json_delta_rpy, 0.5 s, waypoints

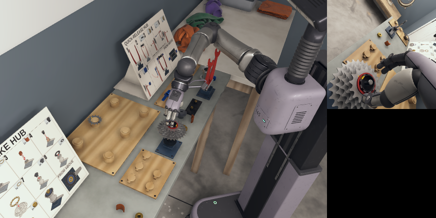R 419 -116 980, 0 0 -100, 65 76 0, 52, tips 13 7 104, 20 71 105, 5 71 105, -8 34 55. Base. Camera 790 721 1816, -27 -70 -66, -96 28 10

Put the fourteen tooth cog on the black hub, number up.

{"arm": {"position": {"x": 23.7, "y": -15.9, "z": 5.0}, "rotation": {"roll": -2.8, "pitch": 2.1, "yaw": 8.8}, "grip": 0.34, "thumb": {"thumb_x": 0.0, "thumb_y": 11.5, "thumb_z": 0.1}, "index": {"index_x": -0.5, "index_y": -11.1, "index_z": 0.1}, "middle": {"middle_x": 0.0, "middle_y": -10.6, "middle_z": 0.1}, "ring": {"ring_x": 0.0, "ring_y": 0.0, "ring_z": 0.1}}, "base": {"forward": 0.1, "left": 0.1, "turn_left": 0.0}}
